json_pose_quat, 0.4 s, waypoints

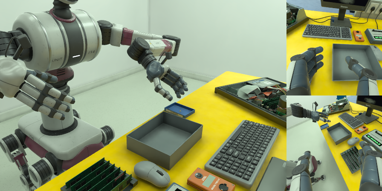R 580 -280 260, 24 79 -56, 91 -38 -15, 126, tips 0 -75 145, 23 74 147, 0 74 147, -23 74 147. L 672 132 142, 81 -5 -59, -4 -100 3, 58, tips 0 39 145, 23 -38 147, 0 -37 147, -23 -37 146. Camera 1079 -550 480, -58 71 -40, 77 64 0
{"right": {"position": [0.580, -0.280, 0.260], "rotation": [0.313, -0.752, -0.462, -0.351], "gripper": 0.126, "thumb": [0.000, -0.075, 0.145], "index": [0.023, 0.074, 0.147], "middle": [0.000, 0.074, 0.147], "ring": [-0.023, 0.074, 0.147]}, "left": {"position": [0.672, 0.132, 0.142], "rotation": [0.022, 0.892, -0.010, 0.452], "gripper": 0.058, "thumb": [0.000, 0.039, 0.145], "index": [0.023, -0.038, 0.147], "middle": [0.000, -0.037, 0.147], "ring": [-0.023, -0.037, 0.146]}}

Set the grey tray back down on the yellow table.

{"left": {"position": [0.665, 0.132, 0.156], "rotation": [0.021, 0.892, -0.010, 0.451], "gripper": 0.060, "thumb": [0.000, 0.040, 0.145], "middle": [0.000, -0.038, 0.147], "ring": [-0.023, -0.038, 0.146]}}
